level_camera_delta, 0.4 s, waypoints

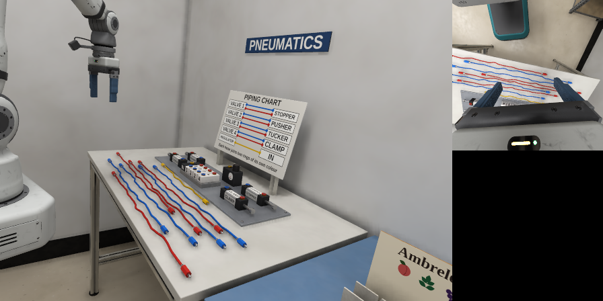R -392 96 956, 0 100 0, -78 0 63, 110. Base. Camera 1240, 3 24 97, 99 -11 0

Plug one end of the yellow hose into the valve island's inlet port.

R500501503500500500500 B571502627
